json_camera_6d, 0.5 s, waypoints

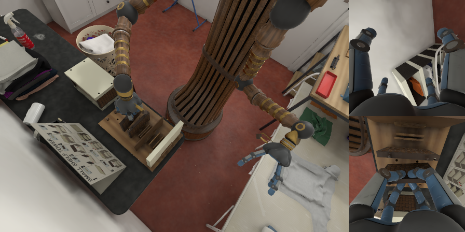R -251 -17 988, -11 43 89, -98 11 -17, 20, tips 0 -19 179, 19 -2 177, -1 21 178, -22 2 178. L 390 276 809, -62 76 20, -11 -33 94, 195, tips 0 110 179, 110 0 179, 0 -110 179, -110 0 179. Base. Camera 1803, 10 -43 -90
{"right": {"position": [-0.251, -0.017, 0.988], "rotation": [0.175, 0.894, -0.412, -0.979, 0.112, -0.172], "gripper": 0.020, "thumb": [0.000, -0.019, 0.179], "index": [0.019, -0.002, 0.177], "middle": [-0.001, 0.021, 0.178], "ring": [-0.022, 0.002, 0.178]}, "left": {"position": [0.390, 0.276, 0.809], "rotation": [-0.779, -0.556, -0.289, -0.108, -0.334, 0.936], "gripper": 0.195, "thumb": [0.000, 0.110, 0.179], "index": [0.110, 0.000, 0.179], "middle": [0.000, -0.110, 0.179], "ring": [-0.110, 0.000, 0.179]}, "base": [0.000, 0.000, 0.000]}

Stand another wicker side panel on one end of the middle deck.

{"right": {"position": [-0.303, -0.111, 0.918], "rotation": [0.708, 0.667, -0.233, -0.698, 0.611, -0.374], "gripper": 0.005, "thumb": [0.000, -0.009, 0.174], "index": [0.009, 0.003, 0.172], "middle": [0.001, 0.007, 0.170], "ring": [-0.008, -0.004, 0.171]}, "left": {"position": [0.390, 0.275, 0.809], "rotation": [-0.780, -0.556, -0.287, -0.107, -0.333, 0.937], "gripper": 0.195, "thumb": [0.000, 0.110, 0.179], "index": [0.110, 0.000, 0.179], "middle": [0.000, -0.110, 0.179], "ring": [-0.110, 0.000, 0.179]}, "base": [0.000, 0.000, 0.000]}
